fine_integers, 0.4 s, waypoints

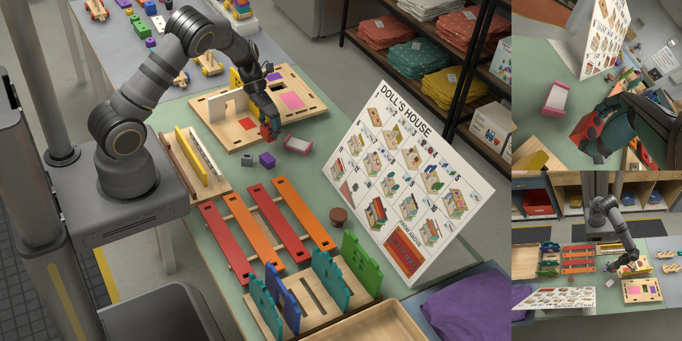R 477 81 83, 0 0 -100, 10 -99 0, 40, tips 12 11 104, 20 64 105, 5 64 105. Base. Camera -93 -981 1103, 32 64 -70, 90 -44 0
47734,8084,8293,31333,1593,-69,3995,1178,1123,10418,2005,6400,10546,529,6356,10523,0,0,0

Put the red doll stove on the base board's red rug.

46717,19075,6513,31366,1595,-188,2496,1186,2007,10325,1943,6080,10470,481,5932,10417,-11,-1,-2
